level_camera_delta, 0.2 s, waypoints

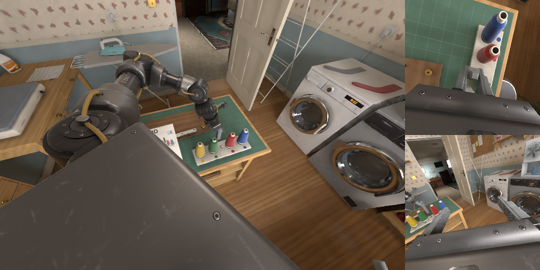R 482 444 -82, 26 7 96, 97 0 -26, 110. L 95 595 472, 40 91 14, 34 0 -94, 21. Base. Head 43 54. Camera 1548, 0 81 59, 100 0 0

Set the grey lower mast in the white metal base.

R500500500 L518508468499501500488 B500500500 E499500
